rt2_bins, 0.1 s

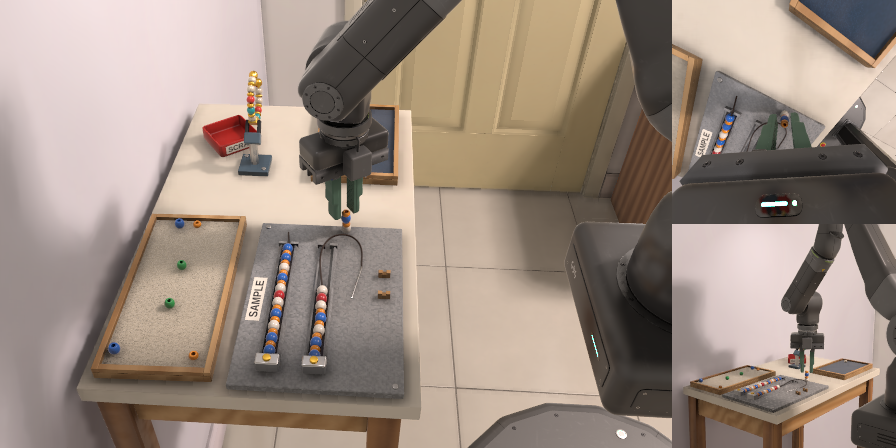R 485 -142 43, 0 0 -100, -83 -56 0, 19. Base. Camera 443 575 637, 6 -75 -66, -100 -7 0

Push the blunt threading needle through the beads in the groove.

0 128 128 132 128 128 128 211 128 128 128
